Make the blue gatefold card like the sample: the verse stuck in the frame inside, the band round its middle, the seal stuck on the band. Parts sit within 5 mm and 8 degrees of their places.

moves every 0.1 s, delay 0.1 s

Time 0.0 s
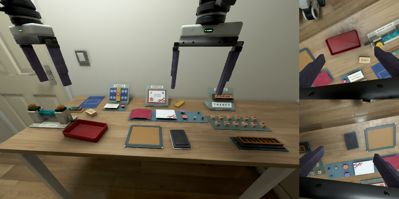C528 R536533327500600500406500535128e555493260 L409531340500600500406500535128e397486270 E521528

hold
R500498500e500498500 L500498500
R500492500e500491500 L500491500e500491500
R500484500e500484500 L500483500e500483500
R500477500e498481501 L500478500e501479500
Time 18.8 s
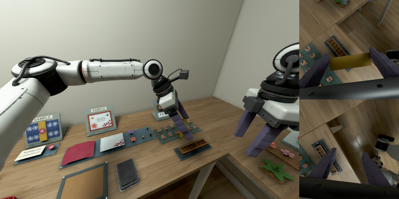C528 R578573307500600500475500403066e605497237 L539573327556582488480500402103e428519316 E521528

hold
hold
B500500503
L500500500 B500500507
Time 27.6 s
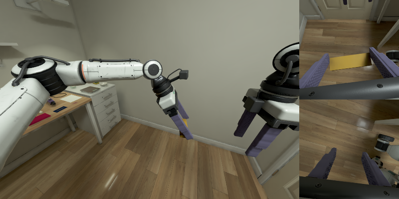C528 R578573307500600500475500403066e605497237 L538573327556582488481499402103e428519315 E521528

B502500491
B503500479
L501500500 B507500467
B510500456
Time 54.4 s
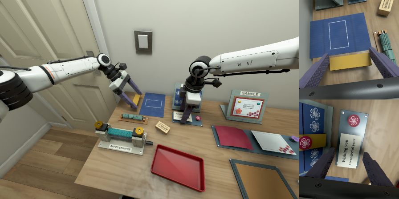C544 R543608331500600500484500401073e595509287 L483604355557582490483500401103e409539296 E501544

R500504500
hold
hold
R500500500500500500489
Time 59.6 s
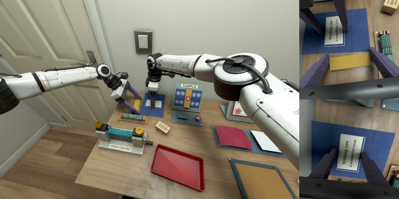C544 R505614359500600500484500401064e549531300 L484611352556583500494503400104e402540293 E501544

L506503499
L507503499
L506503500
L506503500
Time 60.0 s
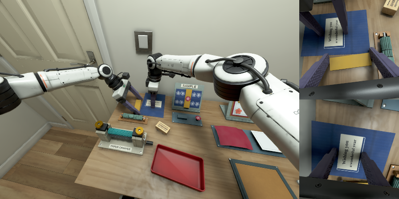C544 R505614359500600500484500401064e549531300 L485611351556583499494503400104e402540294 E501544

L506500500
L506497500500499498500
L506494501500499497500
L505491502500499496500
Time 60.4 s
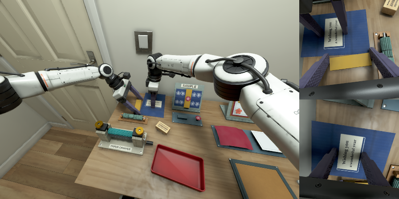C544 R505614359500600500485500401064e549531300 L485611351556583499493503400103e403540294 E501544

L505488503
L505487505
L506487507e504493503
L506487509e506493503
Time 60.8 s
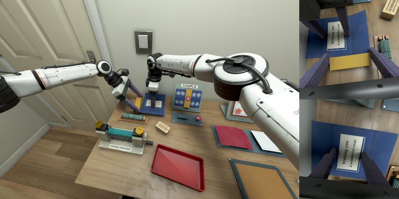C544 R505614359500600500485500401064e549531300 L486606352557582499493504400103e403539294 E501544

L507489511500499498500e508495504
L505491511e507500504
L496495508e499502500
R499507500 L486502502e491503496
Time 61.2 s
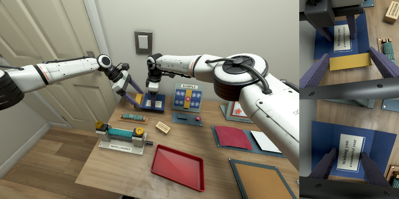C544 R505614359500600500485500401064e549531300 L486602356558581499493503400103e406537295 E501544

R499501500 L486510496499501500500e491503496
R499496500500501500460 L493518490498502501500
R500493502500501500460 L498519487498502502500
R500493504500501500460 L498517487498502502500
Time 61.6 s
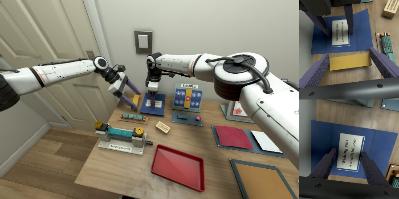C544 R505613359500600500484500401064e549530300 L482605354558581498493502400103e402538293 E501544

R500497505500500500500 L498510493
R500499506500500500460 L499504498
R500501505500500500468
R500503504
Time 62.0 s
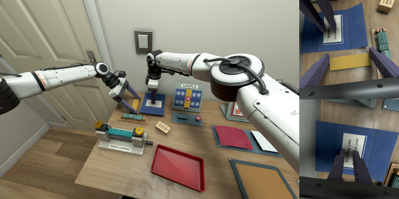C544 R505611361500600500484500401013e546531299 L481610351557582495491500400103e402540293 E501544

R500505503
R500505502
R500505501
R500505500
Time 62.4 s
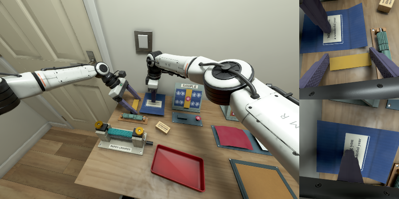C544 R505613362500600499484499401000e543534299 L481610350557582495491500400103e402540293 E501544

R500504500
hold
hold
L505502499
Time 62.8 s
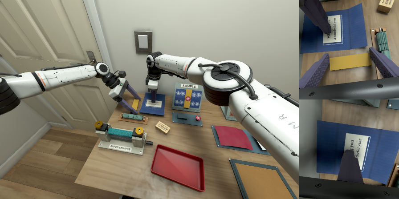C544 R505613363500600500484500401000e543535299 L481610351557582495491500400103e402540293 E501544

L509502498500499500500
L508502499
L506501502
L504499504
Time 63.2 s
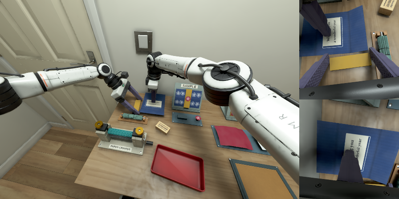C544 R505613363500600500484500401000e543535299 L484611350557582496492501400103e403540293 E501544

L502496505499499500500
L500491508500497499500
L500487512501496499500
L500486516504495500500
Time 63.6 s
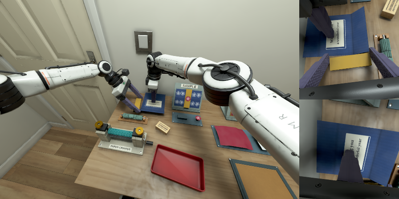C544 R505613363500600500484500401000e543535299 L485608352558582496494500400104e404540294 E501544

L500487518506495499500
L500489518508495498500
L501491518510496498500e493494496
L502494517511498498500e494496497
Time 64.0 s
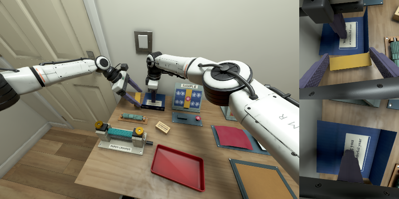C544 R505613363500600500484500401000e543535299 L485602360559581509501510401104e403537294 E501544

L502497516511499498500e496499498
L502501516511499498500
L503503515510500498500
L503507513508500498500
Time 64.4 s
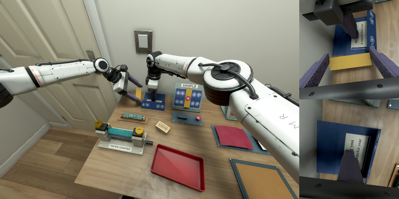C544 R505613363500600500484500401000e543534299 L486601367560576523503527404104e401536292 E501544

L502510511506500499500
L501511508504500500500
L500511505
L498507503
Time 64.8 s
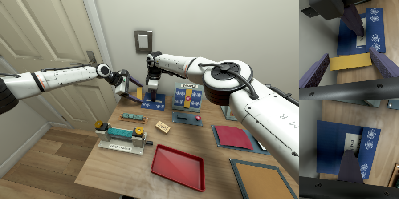C544 R505613363500600500484500401000e543534299 L487605371561574529503534406103e401540293 E501544

L496503501
R500500500 L490498501
R500496499500500500540 L486496500499501500500
R500494498500499500540 L490499496494505502500
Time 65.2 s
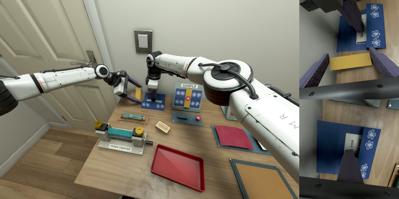C544 R505613362500600500484500401000e543534299 L484605371561574529503534406103e400541292 E501544

R500494496500499500540 L496503491488508504500
R500497494500499500540 L500505488486510505500
R500499494500500500540 L500505488486510505500
R500501495500500500540 L500506488486510505500
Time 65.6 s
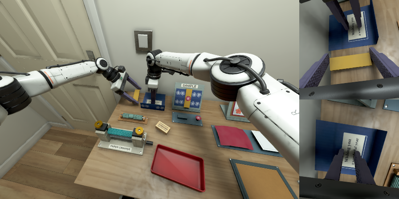C544 R505611360500600500485500401038e546531299 L482606367560580507489517402103e406541295 E501544

R499503496 L501506489487510505500
R499504498 L503508491490508504500
R500505499 L504509493493505502500
R500506499 L503506496
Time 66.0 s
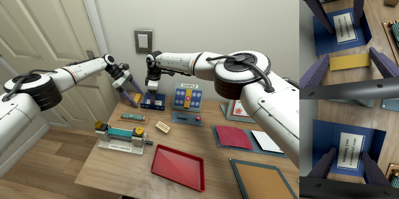C544 R505612359500600500485500401067e548530300 L483609363554582485476498403103e424543301 E501544

R500506499 L501502499499501501500
R499504493
R497503485
R496503481
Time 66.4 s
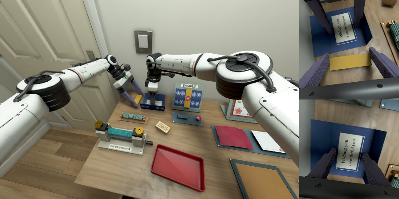C544 R505613357500600500485500401067e549530300 L483610362554583482474496403103e429545302 E501544

R497503481e511486499
R497503482
R497503484
R498500490
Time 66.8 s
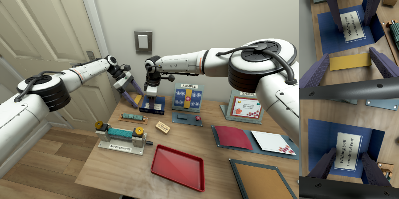C544 R503614350500600500485500401067e554524300 L483611362553583483474496403103e429545302 E501544

R499497496
R500496500
hold
L500500500
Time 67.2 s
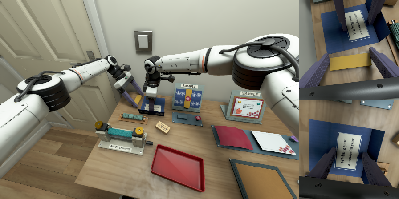C544 R503613348500600500485500401067e556522299 L483611362553583483474496403103e429545302 E501544

hold
R500500500
hold
hold
L500500499
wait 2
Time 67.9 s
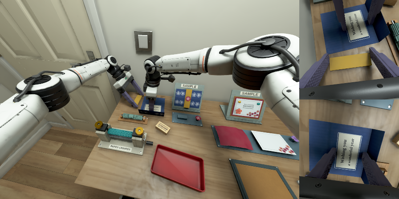C544 R503613348500600500485500401067e556522299 L483611362553583482474496403103e428545302 E501544

hold
R500501502500500500497 L504500501
R500502504 L507500501500499500500
R500506502 L506502501
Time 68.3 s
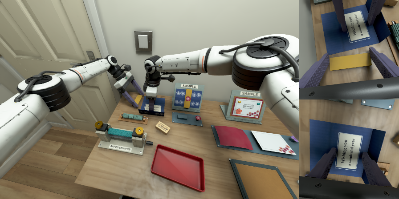C544 R503613348500600500485500401067e556523299 L484611362554583483475496403103e429545302 E501544

R500508501 L503504501
R500507500 L503503499
L504503499
L504503499
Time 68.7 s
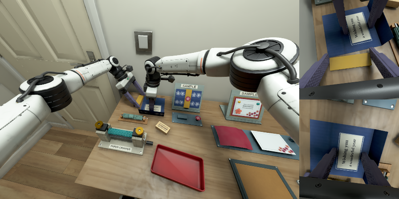C544 R503614349500600500485500401064e555524300 L486611363554583484475497403103e430545302 E501544

L506503499
L505502499
L506502498
L505499498499501499500
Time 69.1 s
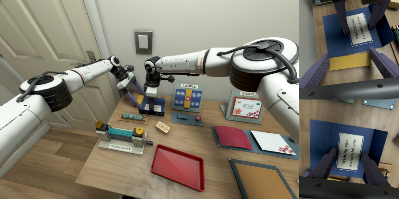C544 R503614349500600500485500401064e555524300 L487611363553583484476497403103e430545302 E501544

L505496498
L504493497499502497500
L504492497499502496500
L504490495
